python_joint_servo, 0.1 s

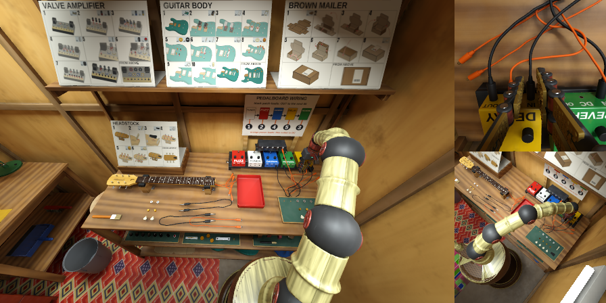R joints 33 42 22 61 1 52 -27, 663 -398 71, 4 0 -100, 12 99 0, 20. Torso joints 246. Base. Camera 61 177 901, 70 -7 -71, -11 -99 0
arm.servo_j([0.570, 0.742, 0.389, 1.064, 0.026, 0.908, -0.470])
arm.gripper.move(0.020)
torso.move(0.246)
base.move(0.000, 0.000, 0.000)

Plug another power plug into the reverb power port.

arm.servo_j([0.571, 0.721, 0.385, 1.073, 0.026, 0.923, -0.470])
